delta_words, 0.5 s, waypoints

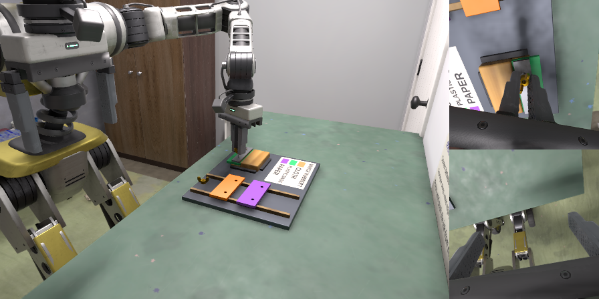R -201 153 413, 0 100 0, -49 0 -87, 110. L 38 340 765, 0 100 0, -65 0 76, 11. Base. Camera 397, 0 41 91, 100 0 0

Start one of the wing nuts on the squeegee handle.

L down 12 tipaway 0 close 11 B500500500
